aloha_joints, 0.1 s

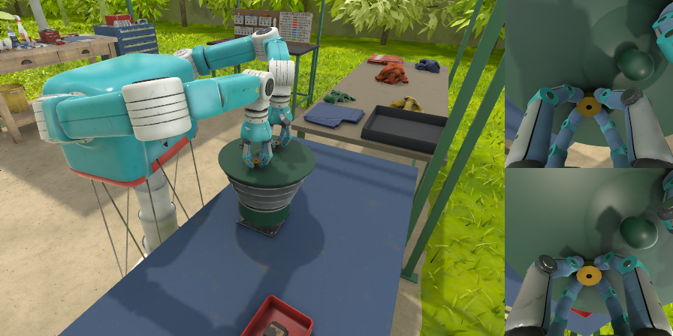R joints 103 37 -83 96 105 -83 98, 429 -55 265, 1 -1 -100, 94 -33 1, 22, tips 0 -17 122, 18 0 122, 0 18 122, -18 0 123. L joints 103 38 -84 91 -74 83 -37, 456 70 266, -1 0 -100, -33 -95 0, 21, tips 0 17 122, 17 0 121, 0 -17 122, -17 0 122. Torso joints 445. Base. Camera 629 -704 679, -26 80 -54, 95 31 1
[1.789, 0.660, -1.473, 1.587, -1.287, 1.448, -0.643, 0.16, 0.000, 0.017, 0.122, 0.017, 0.000, 0.121, 0.000, -0.017, 0.122, -0.017, 0.000, 0.122, 1.791, 0.644, -1.445, 1.681, 1.828, -1.452, 1.714, 0.18, 0.000, -0.017, 0.122, 0.018, 0.000, 0.122, 0.000, 0.018, 0.122, -0.018, 0.000, 0.123, 0.445, 0.000, 0.000, 0.000]

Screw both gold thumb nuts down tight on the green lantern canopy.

[1.792, 0.658, -1.475, 1.584, -1.283, 1.447, -0.609, 0.05, 0.000, 0.010, 0.119, 0.008, 0.000, 0.117, 0.000, -0.006, 0.117, -0.006, 0.000, 0.117, 1.790, 0.644, -1.439, 1.680, 1.828, -1.458, 1.679, 0.06, 0.000, -0.013, 0.120, 0.010, 0.000, 0.119, 0.000, 0.011, 0.118, -0.010, 0.000, 0.119, 0.445, 0.000, 0.000, 0.000]
